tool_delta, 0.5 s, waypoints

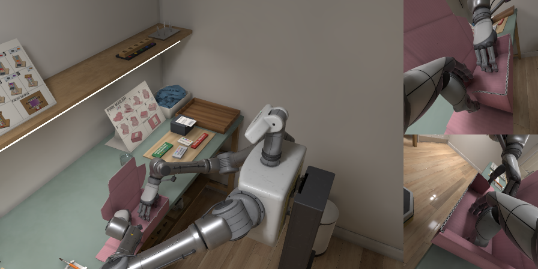R -213 1333 1228, -1 100 -1, -42 -1 -91, 73, tips 11 6 134, 25 95 135, 7 96 135, -11 97 131. L -302 1302 1109, 7 97 24, 22 22 -95, 63, tips 12 -11 134, 25 -90 135, 7 -91 135, -11 -91 131. Base. Camera 2171, 1 58 82, 100 -2 0

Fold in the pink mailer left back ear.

R501500508500501500499t500501500i500500500m500501501r500500500 L471594464531490493499t500499500i500500500m500501500r500499500 B500500500
